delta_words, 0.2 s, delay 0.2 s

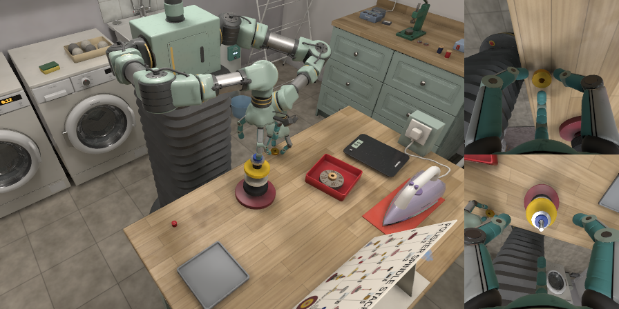R 83 689 803, 0 100 0, -89 0 -46, 110, tips 0 -63 146, 54 32 147, -54 31 147. L 176 916 1024, -1 100 0, 90 1 -44, 46, tips 0 31 146, 28 -17 146, -26 -15 147. Base. Camera 941, 0 68 73, 100 0 0

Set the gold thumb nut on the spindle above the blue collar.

R right 0 open 1t500499500i501500500m500500500 L left 1 down 10 tipaway 0 close 15t500492500i494504500m508505500 B500500500
